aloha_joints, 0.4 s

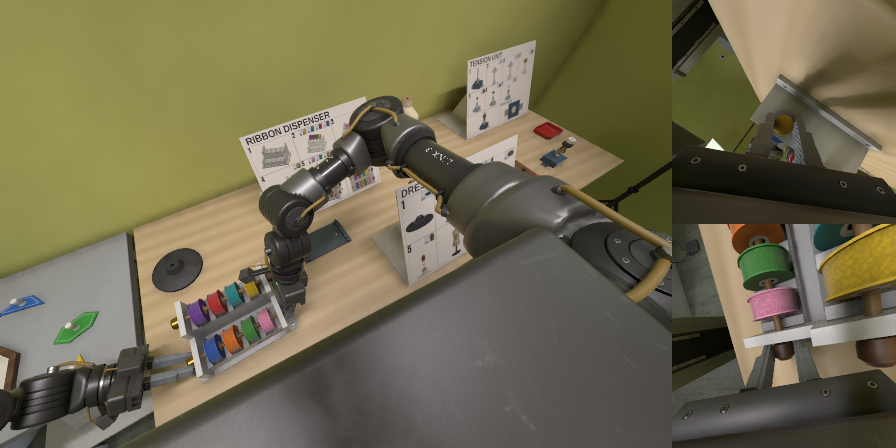R joints 79 8 -109 113 -56 -6 -81, 313 10 57, -26 27 -93, 97 6 -25, 26. L joints 19 67 -55 110 -46 28 44, 295 250 54, -13 -88 -46, 92 6 -39, 25. Torso joints 783. Base. Camera 113 -31 667, 51 -25 -83, -44 -90 0
[0.337, 1.165, -0.955, 1.918, -0.801, 0.496, 0.773, 0.23, 1.384, 0.145, -1.908, 1.977, -0.972, -0.110, -1.414, 0.23, 0.783, 0.000, 0.000, 0.000]

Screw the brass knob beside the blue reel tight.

[-0.065, 1.286, -0.957, 2.109, -0.065, 0.243, -0.111, 0.11, 1.381, 0.144, -1.908, 1.977, -0.970, -0.113, -1.406, 0.11, 0.783, 0.000, 0.000, 0.000]
